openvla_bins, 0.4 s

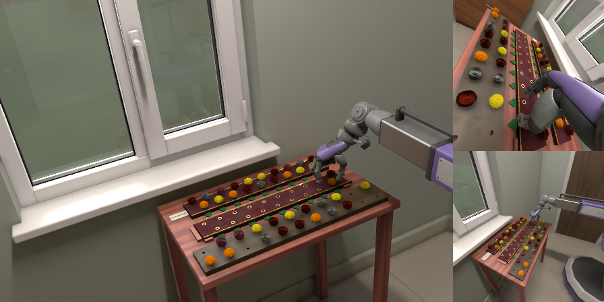R 322 85 1373, 12 88 46, -99 7 14, 44, tips 15 18 122, 24 77 123, 7 77 123, -8 30 72, -17 30 64. Camera 804, -12 -88 -46

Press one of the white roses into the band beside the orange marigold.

103 155 86 128 128 128 125 128 128 128 128 128 128 128 128 128 128 129 131 127 129 130
